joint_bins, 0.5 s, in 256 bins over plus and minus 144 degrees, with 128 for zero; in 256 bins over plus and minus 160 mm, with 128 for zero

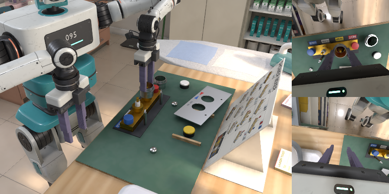R joints 101 52 -84 120 -76 100 -122, 374 -204 173, 0 0 -100, -21 98 0, 56. L joints 110 55 -103 132 101 -86 86, 329 202 118, 0 0 -100, -20 98 0, 54. Torso joints 390. Base. Camera 944 -594 762, -50 65 -57, 79 62 0

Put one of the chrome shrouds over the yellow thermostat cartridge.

128 128 128 128 128 128 128 112 126 128 125 128 124 131 129 87 128 128 128 128
